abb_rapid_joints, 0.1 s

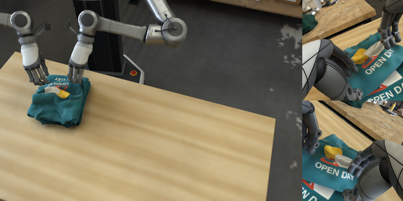R joints 73 56 -91 134 23 -66 106, 560 -57 922, 8 22 -97, 98 17 11, 34, tips 14 26 135, 25 76 135, 7 76 136, -11 76 131. L joints 51 47 -67 138 20 -89 95, 540 64 924, 11 -20 -97, -99 3 -12, 34, tips 14 -26 134, 25 -75 136, 6 -76 135, -11 -77 131. Torso joints 690. Base. Camera 1370 457 1908, -60 -6 -80, -10 100 0
T_ROB_R: MoveAbsJ [72.7,55.8,-91.3,133.8,22.6,-66.2,106.3], vmax, fine, tool0;
T_ROB_R: g_MoveTo 33.8;
T_ROB_R: Set_thumb [14.4,25.7,134.5];
T_ROB_R: Set_index [24.6,75.7,135.2];
T_ROB_R: Set_middle [6.6,75.9,135.5];
T_ROB_R: Set_ring [-11.2,76.5,131.4];
T_ROB_L: MoveAbsJ [51.1,46.5,-67.4,137.6,20.4,-88.9,94.5], vmax, fine, tool0;
T_ROB_L: g_MoveTo 33.5;
T_ROB_L: Set_thumb [14.5,-25.8,134.5];
T_ROB_L: Set_index [24.8,-75.2,135.6];
T_ROB_L: Set_middle [6.3,-75.8,135.1];
T_ROB_L: Set_ring [-11.1,-76.6,131.2];
Set_torso [689.8];
Set_base [0.0,0.0,0.0];

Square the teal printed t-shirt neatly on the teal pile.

T_ROB_R: MoveAbsJ [72.4,56.0,-91.3,133.1,21.6,-64.4,104.9], vmax, fine, tool0;
T_ROB_R: g_MoveTo 34.1;
T_ROB_R: Set_thumb [14.2,25.6,134.5];
T_ROB_R: Set_index [24.6,75.9,135.2];
T_ROB_R: Set_middle [6.6,76.1,135.2];
T_ROB_R: Set_ring [-11.3,77.3,131.5];
T_ROB_L: MoveAbsJ [50.8,46.4,-67.7,137.6,19.1,-88.9,94.8], vmax, fine, tool0;
T_ROB_L: g_MoveTo 33.3;
T_ROB_L: Set_thumb [14.1,-25.8,134.5];
T_ROB_L: Set_index [24.7,-75.8,135.6];
T_ROB_L: Set_middle [6.3,-76.1,135.1];
T_ROB_L: Set_ring [-11.1,-76.8,131.2];
Set_base [0.0,-0.1,0.0];
